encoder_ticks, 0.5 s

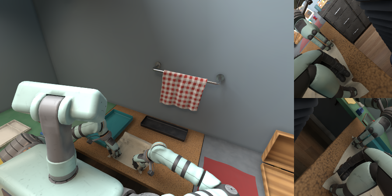R joints 58 58 -61 128 90 -62 6, 362 -69 813, 0 1 -100, 5 100 1, 17, tips 12 20 105, 17 50 106, 3 50 105. L joints 37 42 -32 125 102 -96 0, 368 88 813, 0 0 -100, 4 100 0, 21, tips 12 -18 105, 18 -52 106, 4 -51 105. Torso joints 185. Base. Camera -53 -282 1559, 77 34 -55, 42 -91 4
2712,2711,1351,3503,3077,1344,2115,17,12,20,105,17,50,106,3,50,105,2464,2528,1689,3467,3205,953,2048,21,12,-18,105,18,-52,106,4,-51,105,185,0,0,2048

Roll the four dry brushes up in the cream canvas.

2713,2699,1348,3497,3069,1343,2120,0,12,31,104,17,39,104,3,39,105,2467,2519,1682,3463,3197,955,2050,0,13,-31,105,18,-39,104,4,-41,105,185,0,0,2048
